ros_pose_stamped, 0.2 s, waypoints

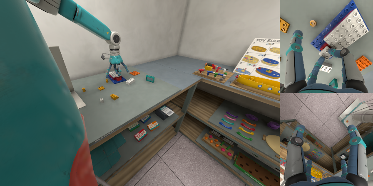R 456 -360 351, 0 0 -100, 1 100 0, 126, tips 0 -73 123, 72 0 123, 0 72 123, -72 0 123. L 393 647 70, 1 1 -100, 6 100 1, 19, tips 0 16 123, 78 0 121, 0 -16 123, -76 0 121. Base. Head 52 34. Camera 131 69 327, 51 65 -57, 78 -62 0
right_pose: {position: {x: 0.4559, y: -0.3602, z: 0.3511}, orientation: {x: -0.005, y: -1.000, z: 0.001, w: 0.001}}
right_gripper: {position: 0.1261}
right_thumb: {thumb_x: 0.0000, thumb_y: -0.0726, thumb_z: 0.1232}
right_index: {index_x: 0.0724, index_y: 0.0000, index_z: 0.1233}
right_middle: {middle_x: 0.0000, middle_y: 0.0725, middle_z: 0.1232}
right_ring: {ring_x: -0.0725, ring_y: 0.0000, ring_z: 0.1232}
left_pose: {position: {x: 0.3927, y: 0.6469, z: 0.0697}, orientation: {x: 0.032, y: 0.999, z: 0.005, w: 0.005}}
left_gripper: {position: 0.0186}
left_thumb: {thumb_x: 0.0000, thumb_y: 0.0164, thumb_z: 0.1227}
left_index: {index_x: 0.0781, index_y: 0.0000, index_z: 0.1211}
left_middle: {middle_x: 0.0000, middle_y: -0.0156, middle_z: 0.1226}
left_ring: {ring_x: -0.0761, ring_y: 0.0000, ring_z: 0.1213}
base: {forward: 0.0000, left: 0.0000, turn_left: 0.000}
head: {pan: 0.901, tilt: 0.602}

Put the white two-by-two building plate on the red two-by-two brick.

right_pose: {position: {x: 0.4560, y: -0.3601, z: 0.3511}, orientation: {x: -0.005, y: -1.000, z: 0.002, w: 0.001}}
right_thumb: {thumb_x: 0.0000, thumb_y: -0.0725, thumb_z: 0.1232}
right_index: {index_x: 0.0723, index_y: 0.0000, index_z: 0.1233}
right_middle: {middle_x: 0.0000, middle_y: 0.0723, middle_z: 0.1233}
right_ring: {ring_x: -0.0723, ring_y: 0.0000, ring_z: 0.1233}
left_pose: {position: {x: 0.3923, y: 0.6472, z: 0.0628}, orientation: {x: 0.041, y: 0.999, z: 0.002, w: 0.002}}
left_gripper: {position: 0.0036}
left_thumb: {thumb_x: 0.0000, thumb_y: 0.0111, thumb_z: 0.1200}
left_index: {index_x: 0.0778, index_y: 0.0000, index_z: 0.1212}
left_middle: {middle_x: 0.0000, middle_y: -0.0060, middle_z: 0.1180}
left_ring: {ring_x: -0.0762, ring_y: 0.0000, ring_z: 0.1212}
head: {pan: 0.899, tilt: 0.602}
